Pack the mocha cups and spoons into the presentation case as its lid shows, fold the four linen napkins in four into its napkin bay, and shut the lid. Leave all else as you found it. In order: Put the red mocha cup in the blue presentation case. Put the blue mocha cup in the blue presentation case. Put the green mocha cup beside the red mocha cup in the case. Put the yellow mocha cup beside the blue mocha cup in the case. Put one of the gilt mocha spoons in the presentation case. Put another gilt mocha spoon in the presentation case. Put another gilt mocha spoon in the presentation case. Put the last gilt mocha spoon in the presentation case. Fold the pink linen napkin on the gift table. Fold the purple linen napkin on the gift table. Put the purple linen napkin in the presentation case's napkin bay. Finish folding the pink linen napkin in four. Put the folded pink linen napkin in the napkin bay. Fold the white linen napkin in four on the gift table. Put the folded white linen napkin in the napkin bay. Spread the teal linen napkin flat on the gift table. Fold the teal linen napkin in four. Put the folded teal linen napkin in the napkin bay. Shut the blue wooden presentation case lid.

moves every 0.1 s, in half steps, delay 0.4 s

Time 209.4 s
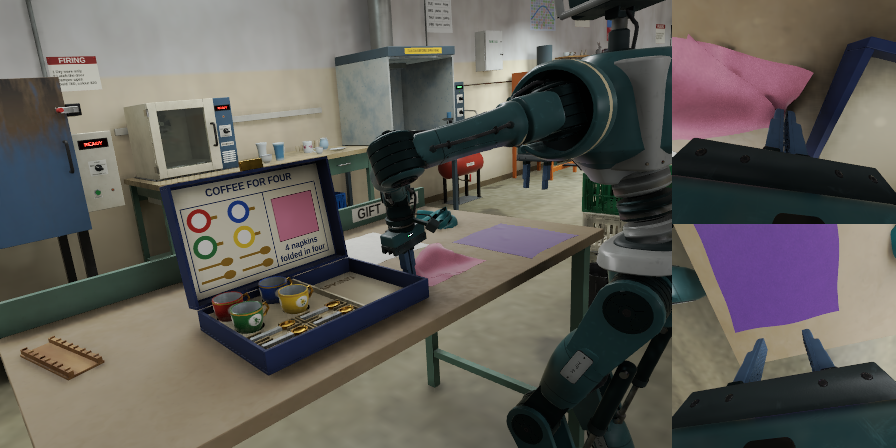C514 R649577627492599494437500578050e726506623 L539607540512599509423515438008e525524466

R495500496500500500495 L500496500
R490502490 L500490500499500502500
R481504481 L500478500498500503500e498486503
R475506474 L500470500496500505500
R470506470 L500466500495500506500
R468506469 L500466500495500506500
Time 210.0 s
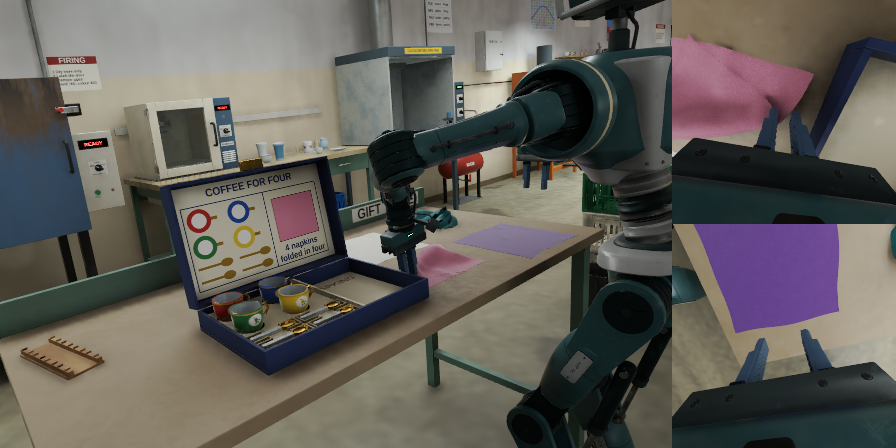C514 R649577627492599494437500578045e726505624 L539607540511599509423515438017e525523466

R468506469 L502464501496500505500
R468508469 L500466500496498505527
R467506468e458488516 L502472497495492504500
R465506467 L502478497496484502500
R466506465500502500500 L505486496497476500500
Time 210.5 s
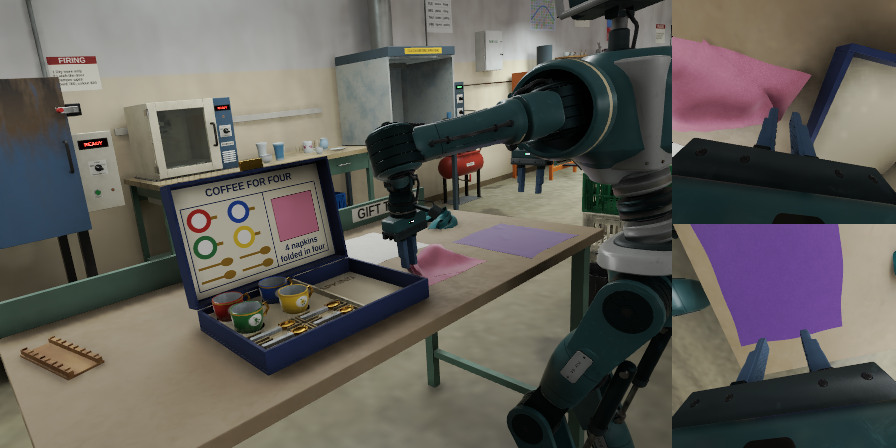C514 R641579620492600494437500578045e719504627 L539598540506600506423509437017e524520466

R466506465 L506492495497468498500
R466506465 L508494493498464496500
R465506464 L508496493500464497500
R465504464 L506496495500464497500
R465506464e445494507 L508496496500464497500
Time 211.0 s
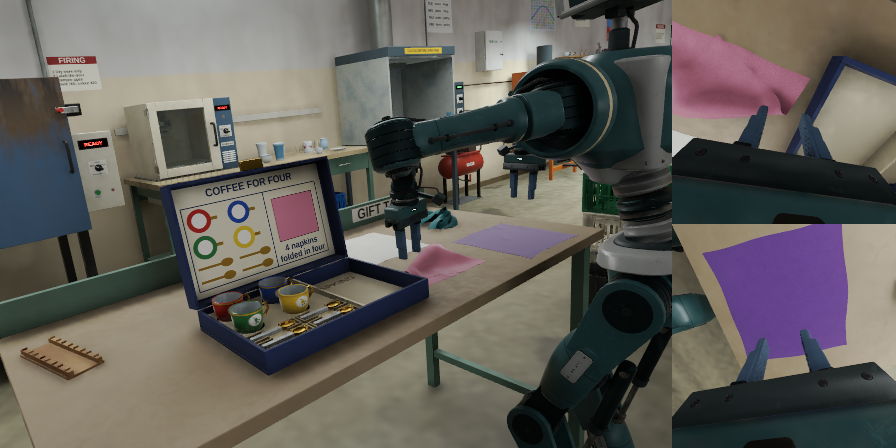C514 R633581611493600494438500578045e707502632 L539592540504600503432505427044e524518466

R463506465e446494505 L509496494500466497500
R465506464e442498502 L508496493500466497500
R465506464 L506496495498464496500
R466506465 L506496495497464498500
R465506464 L506496495498464499500
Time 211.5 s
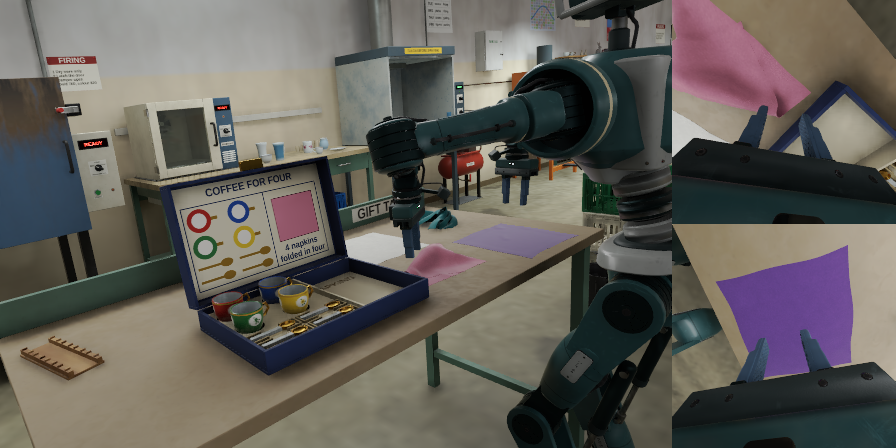C514 R623582600492600494438500578045e690501634 L542591538505600504463505407044e525518464

R465504464 L506496495500464497500
R465504464 L508496493500464497500
R465506464 L508496493498466496500
R466506465 L506496495497466498500
R466506465e448500486 L506496495498464499500e501492496
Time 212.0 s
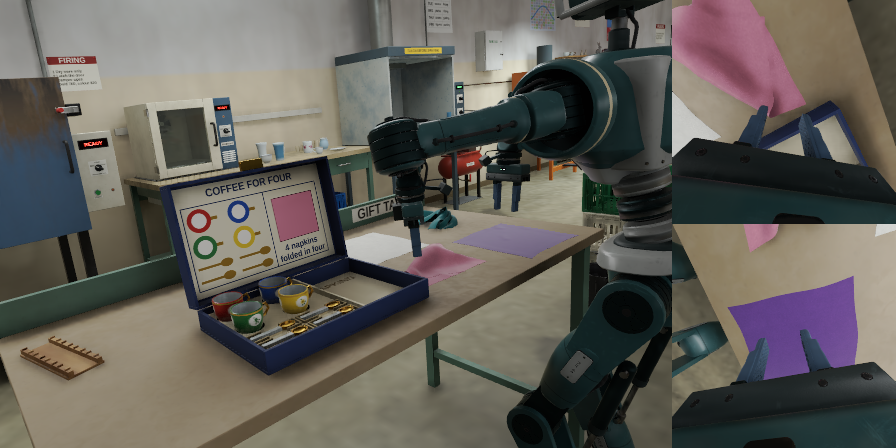C514 R614584592493600494438500579045e678502634 L543590537506600504492505400044e525518463

R465506464 L508496493500464497500
R465506464 L508494493500464497500
R465506464 L506496495500464497500
R465504464 L506496495498464499500
R466504465 L506496495498466496500
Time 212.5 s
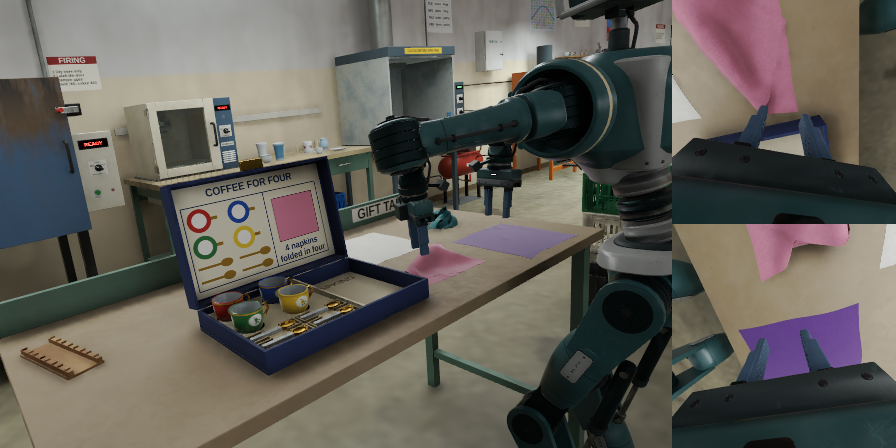C514 R605585582493600494438500578045e664503631 L545589535507600505525503403044e526518461

R469506467 L506496495500470497500
R478504476 L505498496498476499500
R485502484 L504498498498484499500
hold
hold
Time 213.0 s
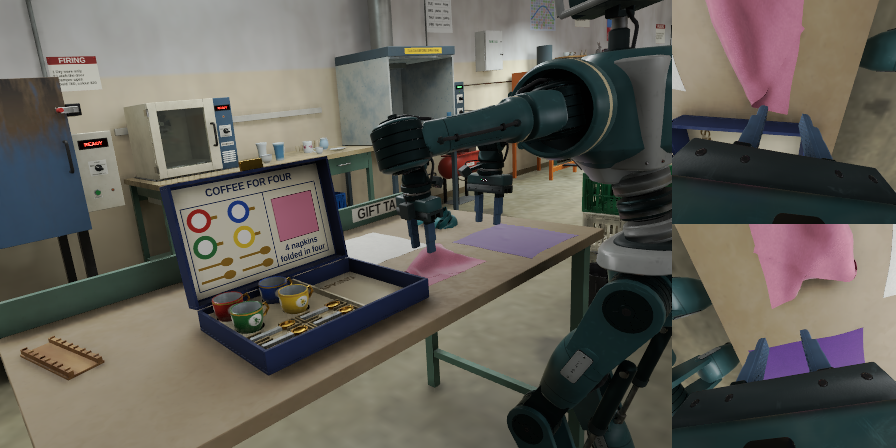C514 R596587573493600494438500578045e651505626 L547588533508600506554501416044e526517458

hold
R497508498500500500495 L498508499500500500495
R494516495 L496516499
R489530492499500502500 L493530500501502498500
R486542489499502502500 L493542500
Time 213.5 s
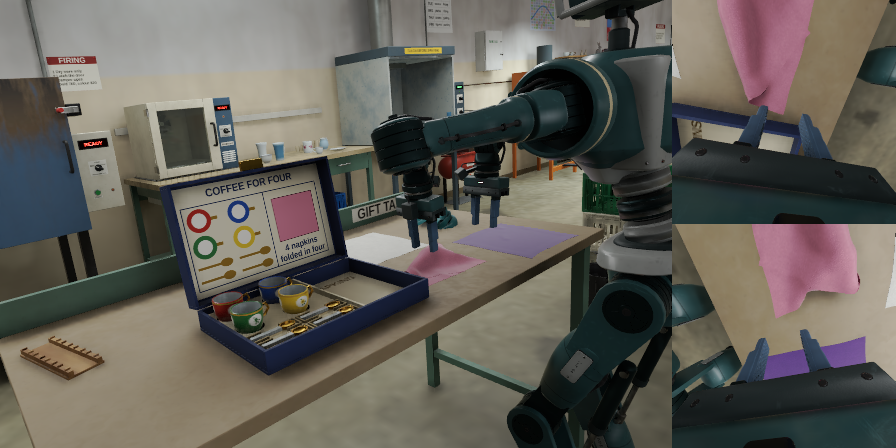C514 R593587570492600494438500578045e646506624 L547587533508600506562500422044e526517458

R483550485499502502500 L491550498
R482552484499502502500 L490552497500502500500
R483548485499502502500e479526485 L490548497503504500500
R486544489499502502500 L492544497e499506504
R490538493 L494538498e498506509
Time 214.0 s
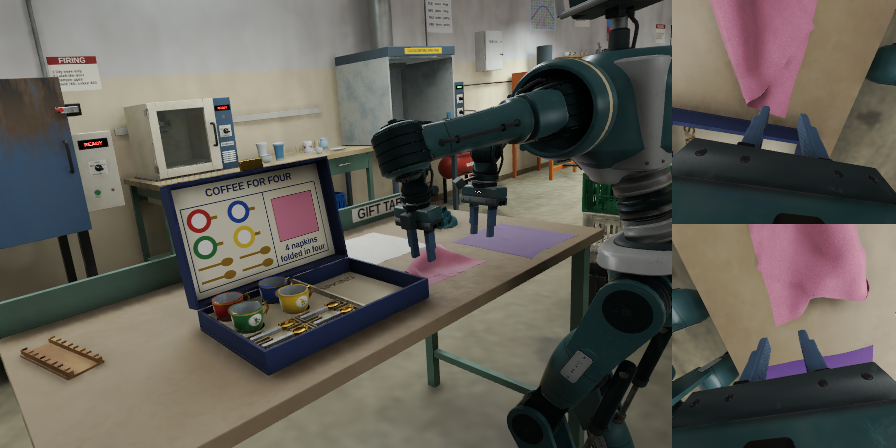C514 R591594568492599493439500579040e644510623 L546595533509599506561499421039e526519458

R495530496 L496528502500500500500
R500526500 L500526500
R500520500 L500520500
R500516500 L501516498
R500510500 L500510500
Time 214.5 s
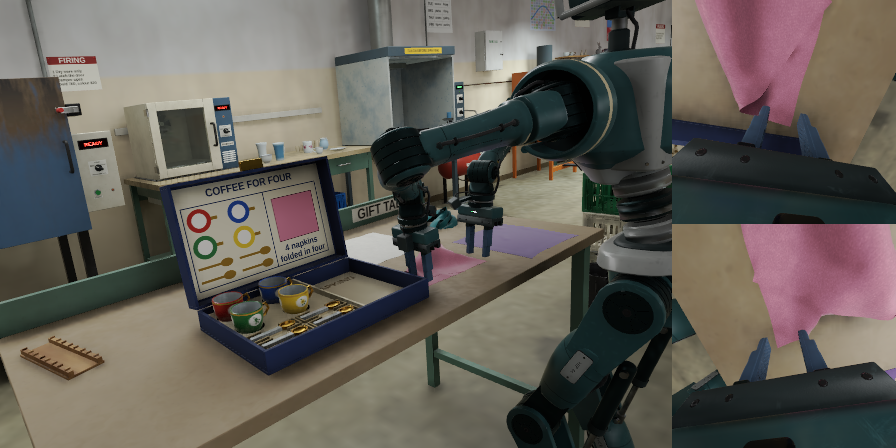C514 R587606565491599493440500580040e639518618 L544606532509599507560500420039e526522460

hold
R500506500
hold
hold
R500506500500500500495 L500506500498500499495
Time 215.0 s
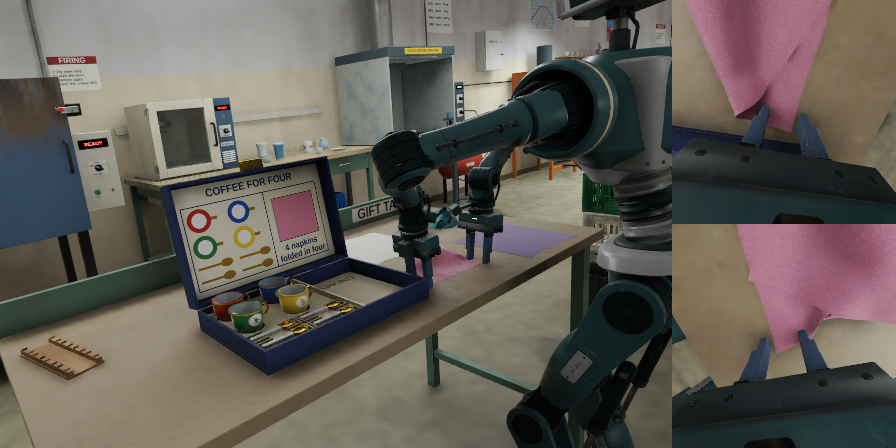C514 R587610565490599493440500580040e638521618 L544610532509599507560501420039e526524461

hold
R503506500498500499500
hold
R503506500498500499492 L501506498500500497493
hold
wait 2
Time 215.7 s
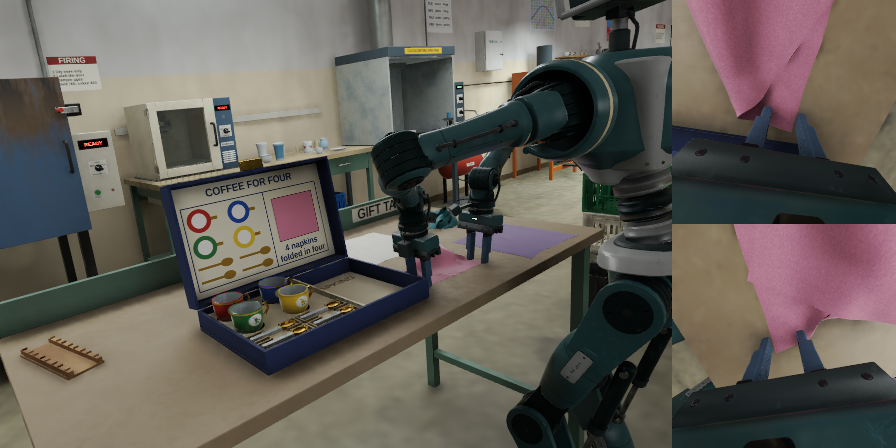C514 R587610565490599493440499580035e638521618 L544610533509599507560501420034e526524461

R503506500500500497496 L501508496498500499496
hold
hold
R501506498498500499500
R501506498498500499494 L501508496498500499494
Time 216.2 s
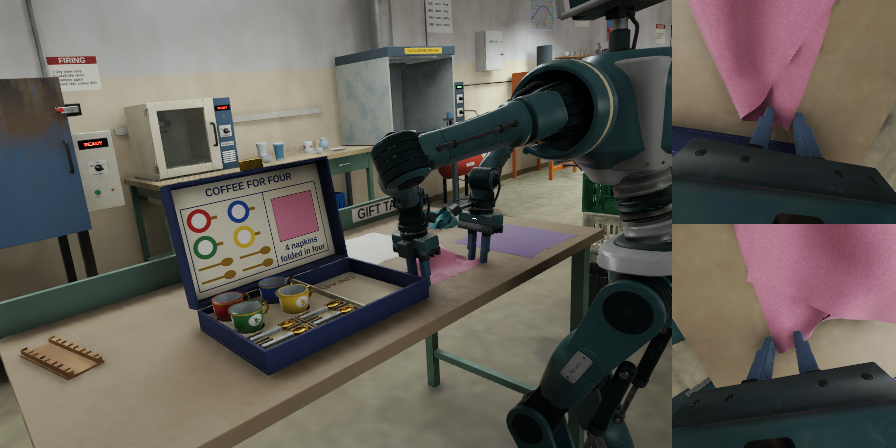C514 R587610565490599493440499580024e638521618 L544610533509599508560501420024e526524461

hold
R503506500
hold
R503506500498500499496 L502508497497500498495
hold
hold
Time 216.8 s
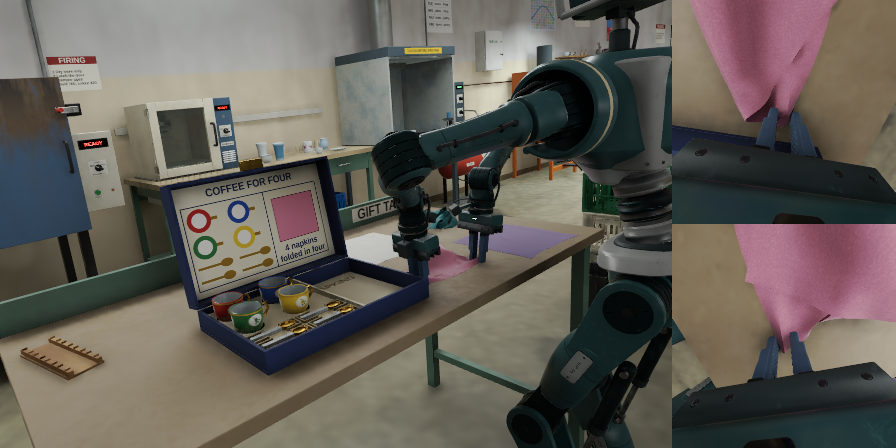C514 R587610565490599493440499580018e638521618 L544610533509599508560501420018e526524461

hold
R503506500500500497493 L502508497498500499494
hold
R503506500498500499497 L502508497498500499497
hold
R500506500500500500505 L500508497498498499505
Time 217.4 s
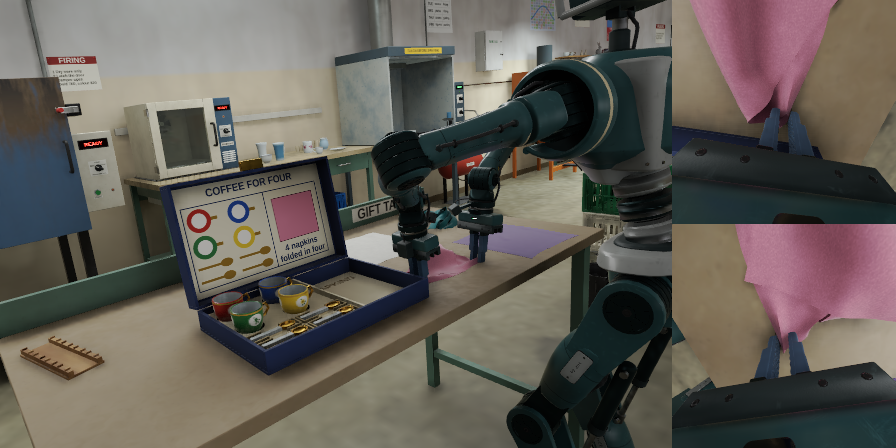C514 R587610565490599493440500580014e638521618 L544610533509599508560501420014e526524461

hold
R502506501500500500495 L501508498498500499497
hold
hold
hold
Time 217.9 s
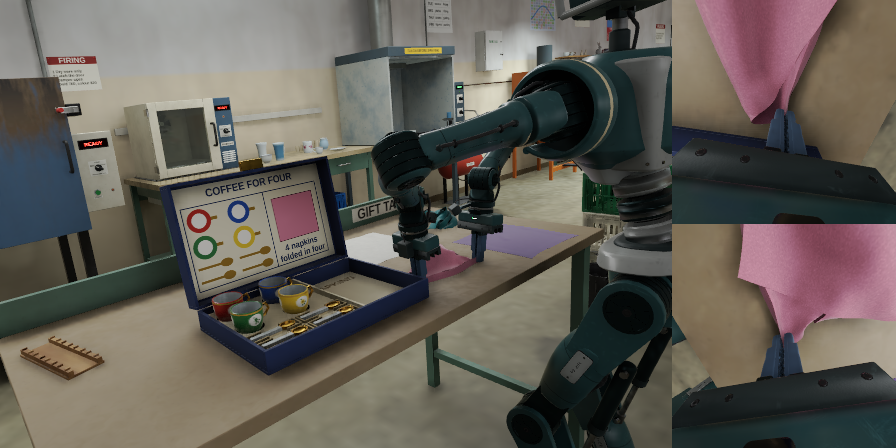C514 R587610565490599493440500580004e638521618 L544610532509599507560501420004e526524461

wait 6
R502502501 L498502499
R500496503 L497496500
R498484503 L498484503
R496470505 L496472505
R495464506 L495466506
R494464508 L497464508
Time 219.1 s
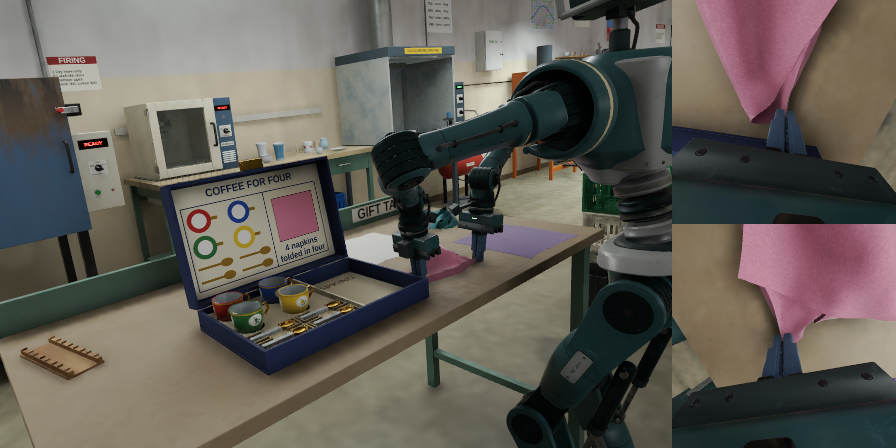C514 R587610565490599493440500580002e638521618 L544610532509599507560500420002e526524461

R498462506 L498462509
R500460507 L500460507
R503456510 L501456508
R506454509 L506454509
R506452509 L507452510
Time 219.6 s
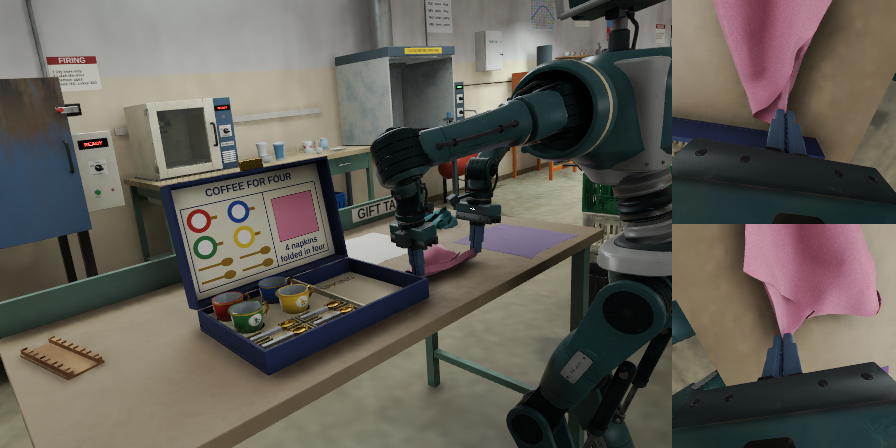C514 R586603566490599493440500580002e639517619 L543603534509599507560500420002e526522460

R507452510 L507452510501500498500
R507452510 L507452510
R506452509 L507452510
R506452509 L507452510
R506452509e514466505 L507452510e494480511
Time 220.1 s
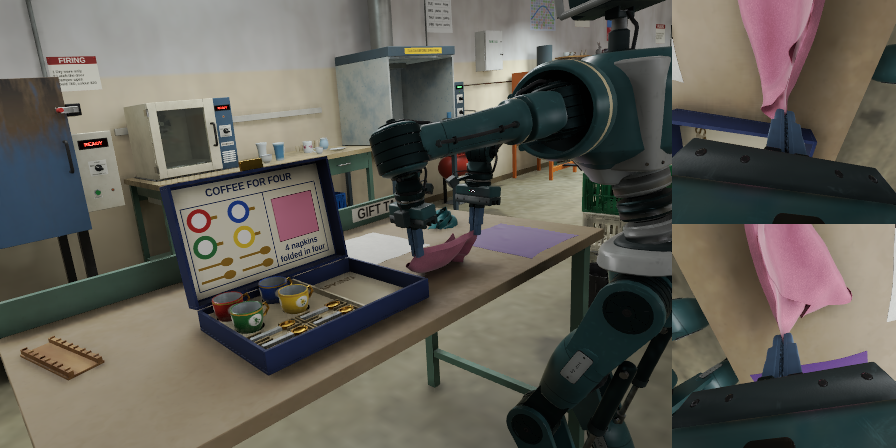C514 R587591569490599493440500580002e643510622 L544591536509599507560500420002e526519460

R508452509 L507452508
R509452504 L508452506
R510452500 L510454500
R510454497 L510452497
R510454493 L510452493
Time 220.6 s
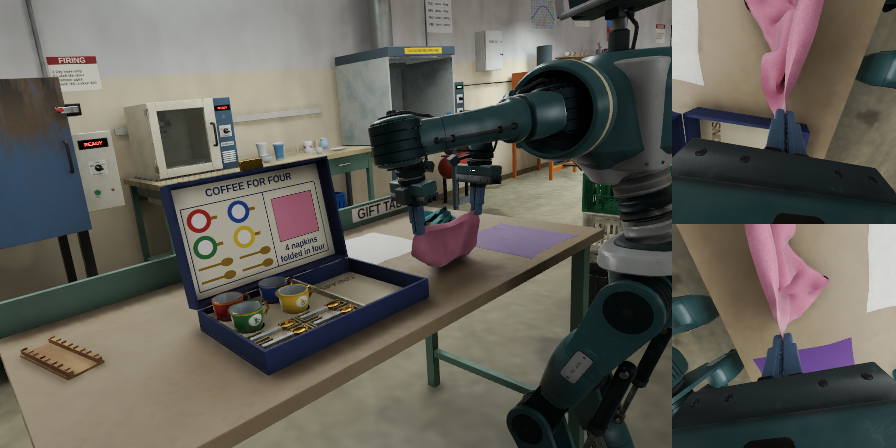C514 R588578571490599493440500580002e647502624 L545578539510599507560500420002e525515461

R512452494 L510452493
R512452491 L512454491
R512452491 L512452491
R512454491 L512452491
R513454492 L513452492
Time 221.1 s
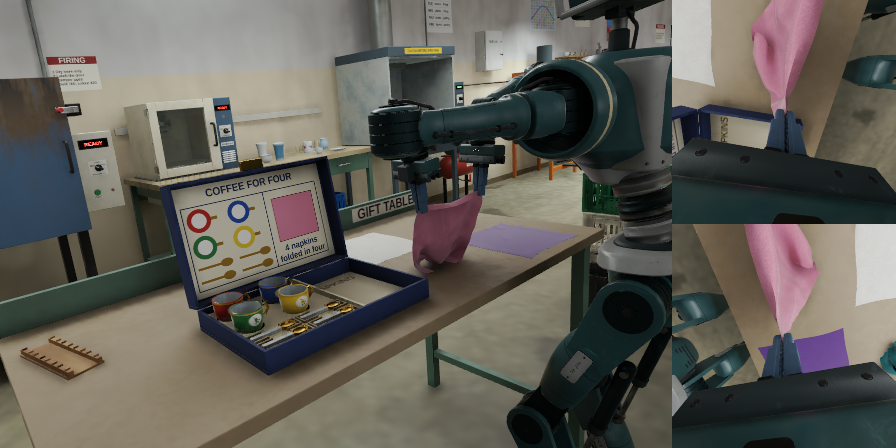C514 R591565571490599493440500580002e651495625 L548565539509599507560500420002e525511461

R513454492 L512454494
R510456493 L510458493
R506468495 L508468493
R504480498 L505482496
L503492500
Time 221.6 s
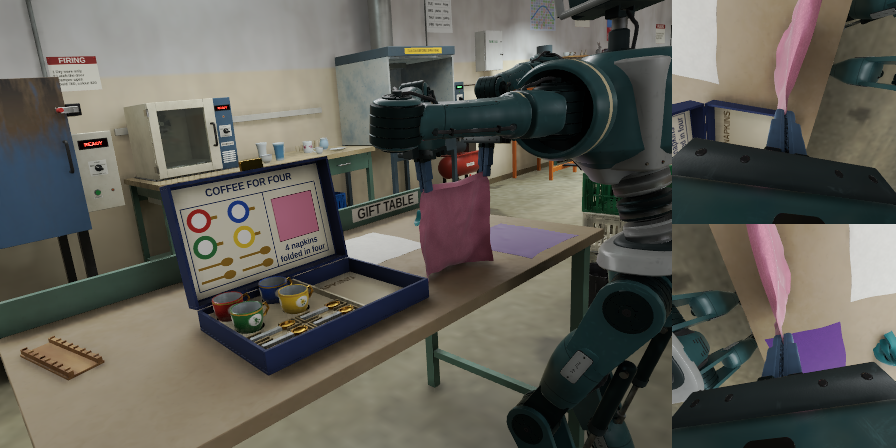C514 R594552569490599493440500580002e654488624 L551552537509599507560500420002e525508461

R500498500
hold
hold
hold
R500500500
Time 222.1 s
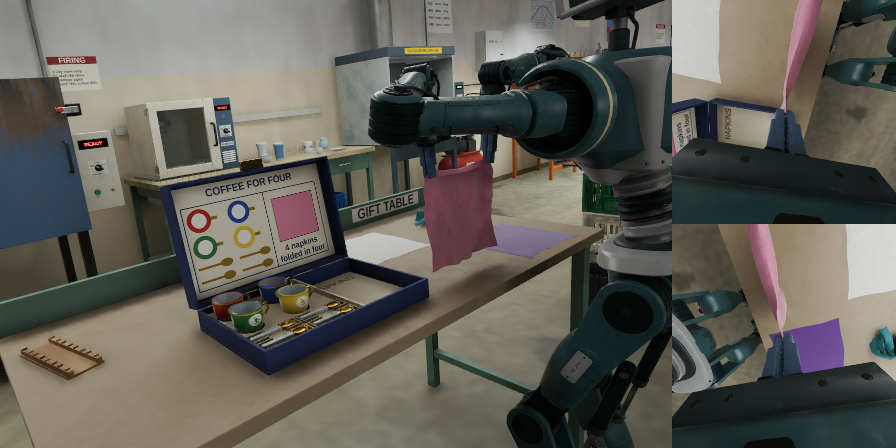C514 R596545568490599493440500580002e655485624 L553545535509599507560500420002e525506461

hold
hold
hold
hold
hold
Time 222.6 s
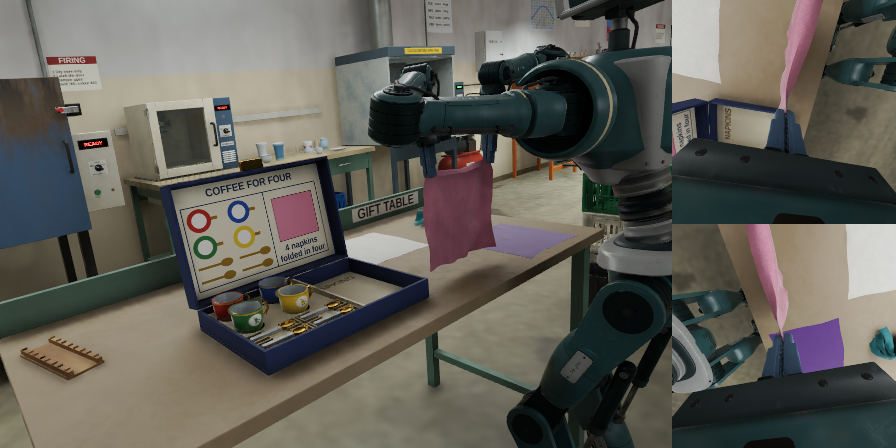C514 R596545568490599493440500580002e655485624 L553545535509599507560500420002e525506461

hold
hold
hold
hold
hold
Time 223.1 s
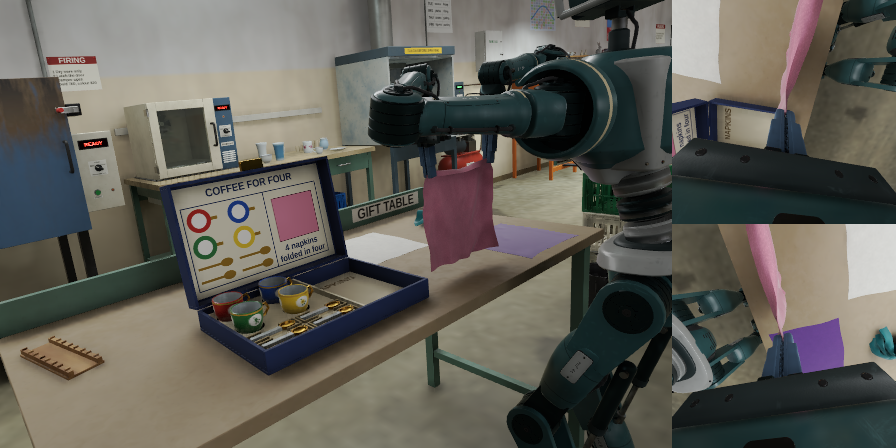C514 R596545568490599493440500580002e655485624 L553545535509599507560500420002e525506461

hold
hold
hold
hold
hold
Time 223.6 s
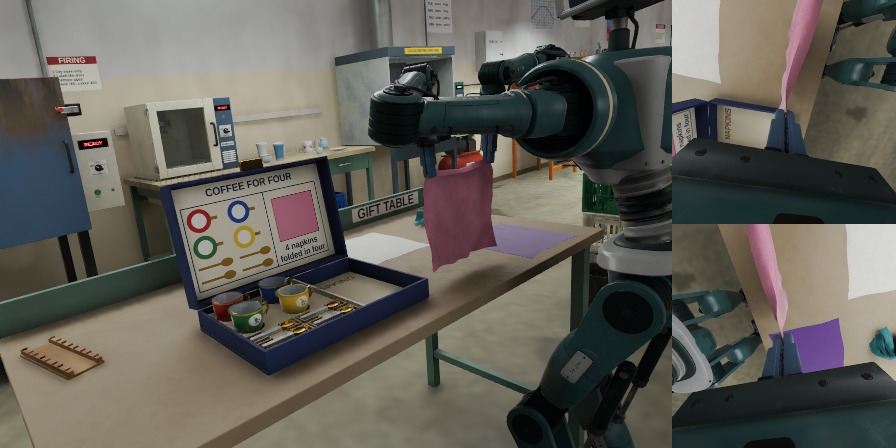C514 R596545568490599493440500580002e655485624 L553545535509599507560500420002e525506461

hold
hold
hold
hold
hold
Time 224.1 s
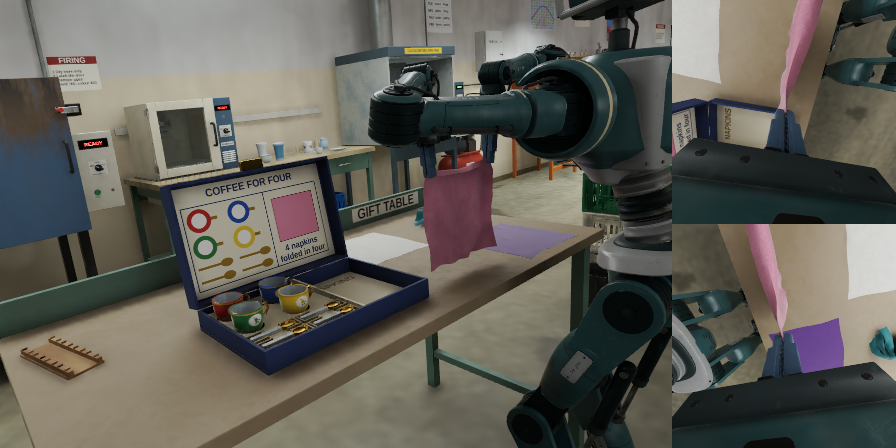C514 R596545568490599493440500580002e655485624 L553545535509599507560500420002e525506461

hold
hold
hold
hold
hold
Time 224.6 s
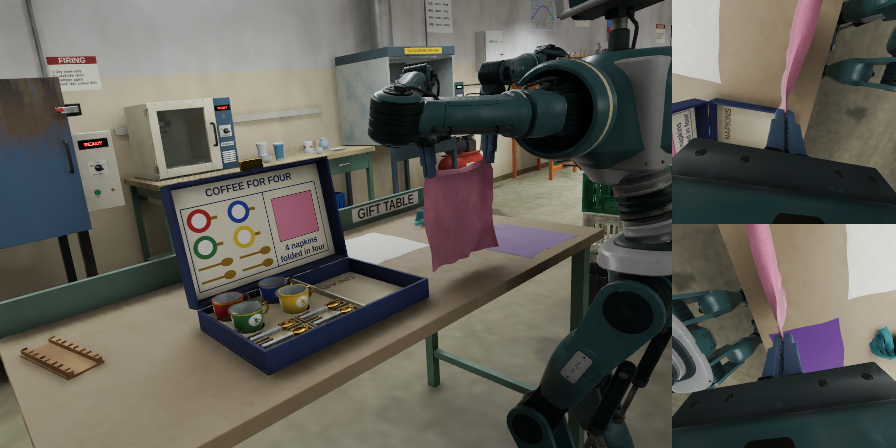C514 R596545568490599493440500580002e655485624 L553545535509599507560500420002e525506461

hold
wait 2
R501504498 L501504498
R504510495e500494497 L504510495
R507520490e497500498 L506518492
R508526489 L506526489
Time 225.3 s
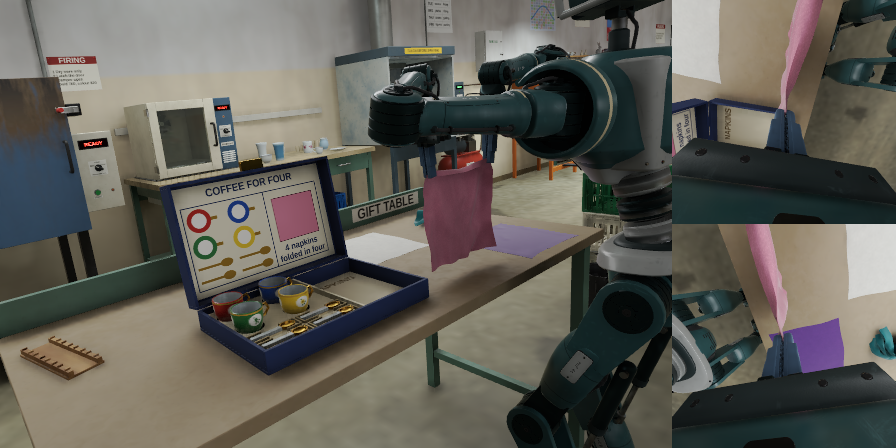C514 R596545568490599493440500580002e655485624 L553545535509599507560500420002e525506461

R504528495 L504528495e503502490
R498526503 L499526502
R490524513 L489524514
R485522521 L483522523
R480520527 L481520526
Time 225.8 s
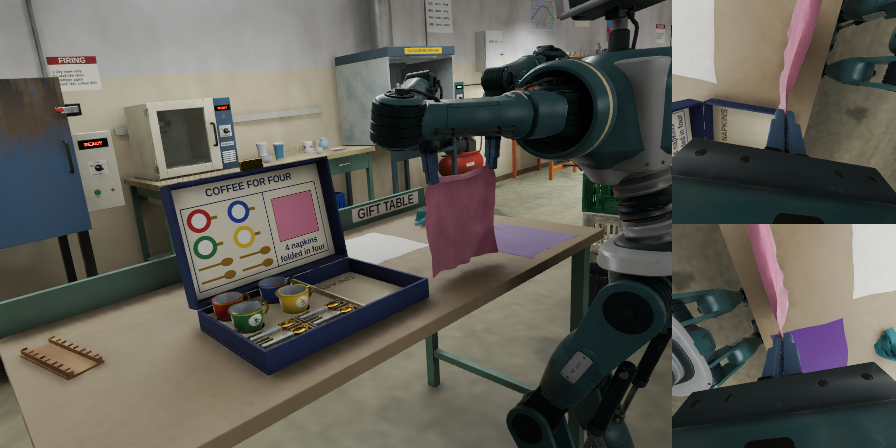C514 R597549566490599493440500580002e655485624 L554550534509599507560500420002e526507459

R480520527 L481518526
R480518527500500500500 L478520526
R480518527 L478520526
R480520527 L480520527
R480520527 L480520527
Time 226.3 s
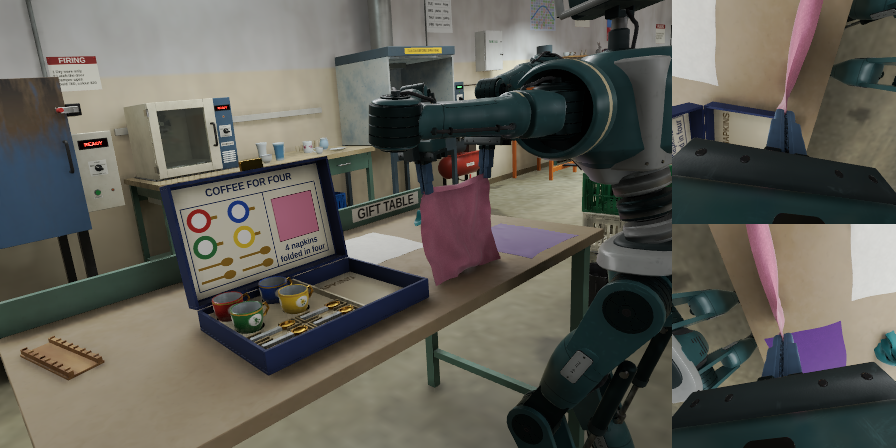C514 R594555571490599493440500580002e654489625 L550556538510599507560500420002e525508462

R483520527 L481520526
R481520526 L481520526
R480520527 L481520526
R481522526 L480520527
R481522526 L479520525
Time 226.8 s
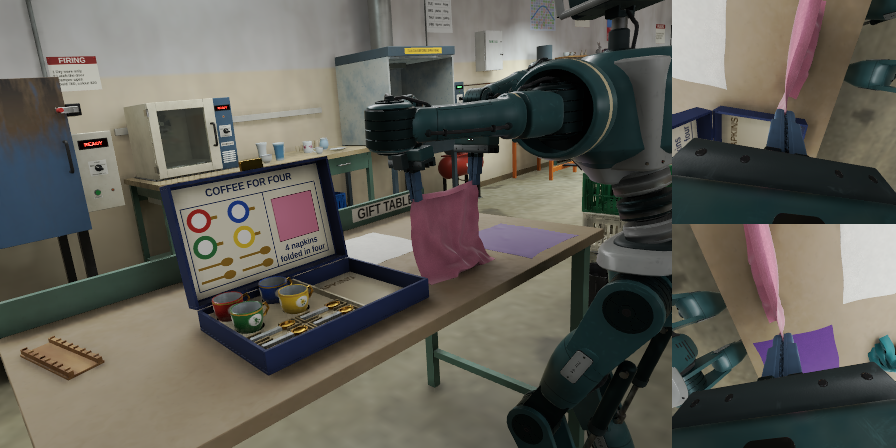C514 R588561578490599493440500580002e654493626 L545561545510599507560500420002e524510467

R481522526 L479522525
R481522526 L482524524
R482524524 L482524524
R482524524 L482524524e499502519
R482524524 L482524524
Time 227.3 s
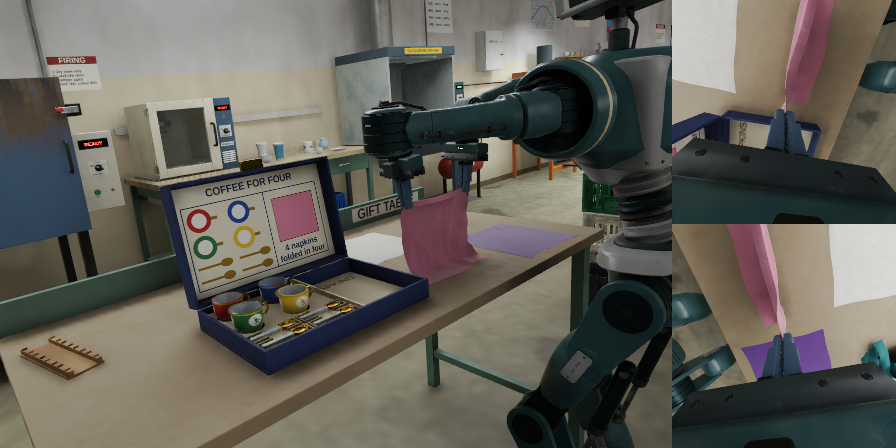C514 R583566585491599493440500580002e653498626 L540566552510599507560500420002e523512473

R482524524 L481522526
R482524524 L482524524
R482524524 L482524524
R482524524 L481526523
R483526523 L482526521
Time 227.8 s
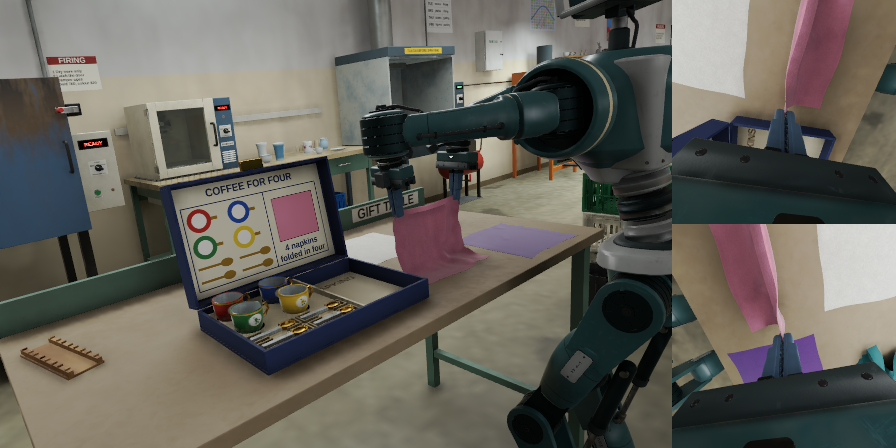C514 R578573591490599493440500580002e651502626 L535573559510599507560500420002e522513479

R483528520 L485528521
R486528519 L486528519
R487526518 L487526518
R489520514 L489518514
R494514508 L493512510
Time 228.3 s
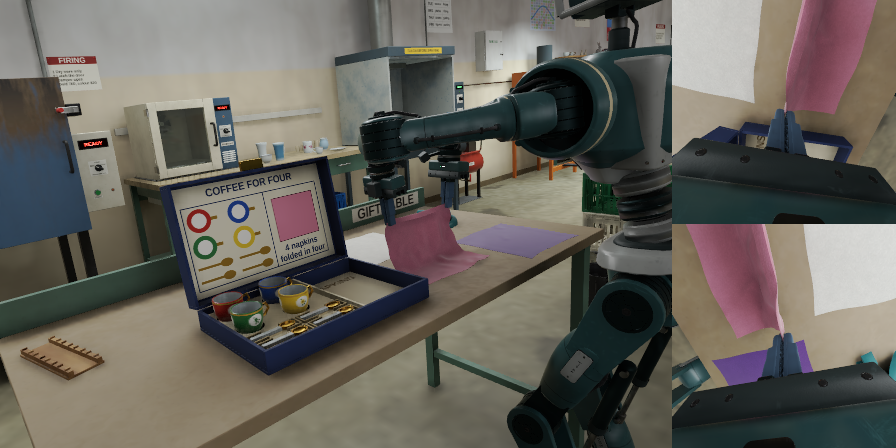C514 R574579598490599493440500580002e649506625 L530580565510599507560500420002e523516485

hold
R499500502
hold
hold
R500500500
